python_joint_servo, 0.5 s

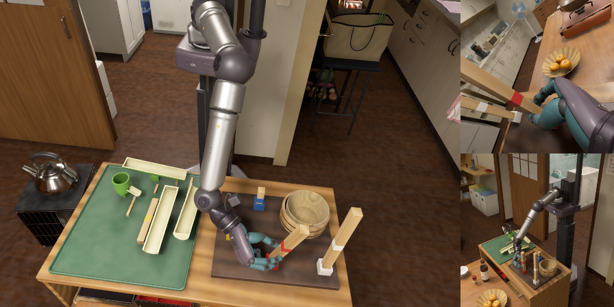R joints -24 92 -21 56 -52 -55 131, 672 328 108, -16 92 -37, 97 8 -24, 16, tips 14 23 124, 20 53 125, 8 54 126, -10 42 56, -22 42 51. Torso joints 873. Base. Camera 1071 245 853, -71 -10 -70, -18 98 4
arm.servo_j([-0.418, 1.603, -0.363, 0.981, -0.902, -0.954, 2.279])
arm.gripper.move(0.016)
arm.move_thumb(0.014, 0.023, 0.124)
arm.move_index(0.020, 0.053, 0.125)
arm.move_middle(0.008, 0.054, 0.126)
arm.move_ring(-0.010, 0.042, 0.056)
arm.move_little(-0.022, 0.042, 0.051)
torso.move(0.873)
base.move(0.000, 0.000, 0.000)

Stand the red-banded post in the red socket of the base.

arm.servo_j([-0.388, 1.653, -0.324, 0.938, -0.831, -1.014, 2.180])
arm.gripper.move(0.001)
arm.move_thumb(0.016, 0.058, 0.111)
arm.move_index(0.020, 0.034, 0.116)
arm.move_middle(0.005, 0.039, 0.117)
arm.move_ring(-0.010, 0.043, 0.056)
